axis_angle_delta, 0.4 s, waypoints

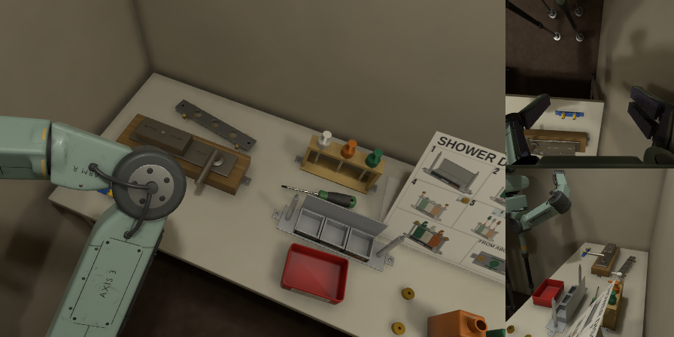R 403 261 269, 0 0 -100, 0 100 0, 120. Base. Camera 367 -229 797, 51 10 -85, 31 -95 7

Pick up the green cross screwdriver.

base: 0.7 -0.6 -0.7
